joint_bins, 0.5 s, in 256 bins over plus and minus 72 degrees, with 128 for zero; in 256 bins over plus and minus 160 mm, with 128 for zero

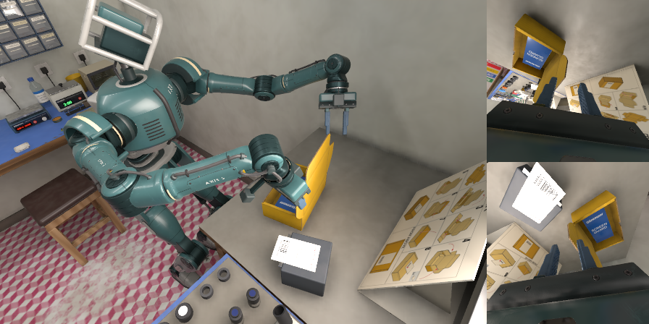R joints 96 23 -83 59 100 -82 -29, 625 -107 205, 16 34 -93, -91 42 0, 35. L joints 73 26 -31 53 73 -98 -54, 642 222 199, 19 -54 -82, 94 34 0, 42. Torso joints 307. Base. Camera 784 -533 729, -44 62 -65, 87 48 -12

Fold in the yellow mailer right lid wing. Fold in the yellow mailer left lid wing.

127 128 128 128 128 129 128 81 127 128 128 129 128 129 128 78 128 128 128 128
